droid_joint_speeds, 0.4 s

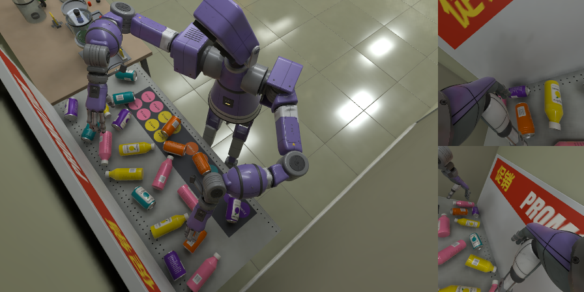R joints 17 100 13 114 100 -62 11, 409 -347 343, 10 4 -99, 95 29 11, 96, tips 15 -12 123, 21 106 124, 4 106 125, -13 107 122. L joints 92 34 -81 88 54 -73 56, 584 107 178, 0 0 -100, -100 3 0, 96, tips 15 10 124, 21 -103 125, 4 -104 125, -12 -104 122. Torso joints 530. Base. Camera 724 190 1214, -41 -12 -90, -42 91 7

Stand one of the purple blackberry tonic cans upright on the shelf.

[-0.01, 0.00, 0.00, -0.01, 0.00, 0.00, -0.01, 0.00, 0.000, 0.000, 0.000, 0.000, 0.000, 0.000, 0.000, 0.000, 0.000, 0.000, 0.000, 0.000, -0.15, 0.42, 0.09, 0.26, 0.38, 0.38, -0.70, 0.16, 0.001, -0.018, 0.002, 0.000, 0.012, 0.001, 0.000, 0.010, 0.000, 0.000, 0.013, 0.000, 0.000, 0.000, 0.000, 0.000]
